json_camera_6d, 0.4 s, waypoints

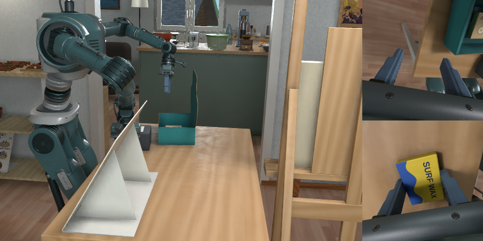R -214 130 1598, -3 96 28, -100 -2 -6, 55. L -69 -151 2053, -4 100 2, -9 2 -100, 60. Base. Camera 590, 2 -96 -28
{"right": {"position": [-0.214, 0.130, 1.598], "rotation": [0.055, 0.277, -0.959, -0.998, -0.015, -0.062], "gripper": 0.055}, "left": {"position": [-0.069, -0.151, 2.053], "rotation": [0.995, 0.045, -0.085, -0.086, 0.019, -0.996], "gripper": 0.060}, "base": [0.000, 0.000, 0.000]}

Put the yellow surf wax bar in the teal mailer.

{"right": {"position": [-0.212, 0.098, 1.589], "rotation": [0.055, 0.277, -0.959, -0.998, -0.015, -0.061], "gripper": 0.051}, "left": {"position": [-0.069, -0.151, 2.053], "rotation": [0.995, 0.045, -0.085, -0.085, 0.019, -0.996], "gripper": 0.060}, "base": [0.000, 0.000, 0.000]}
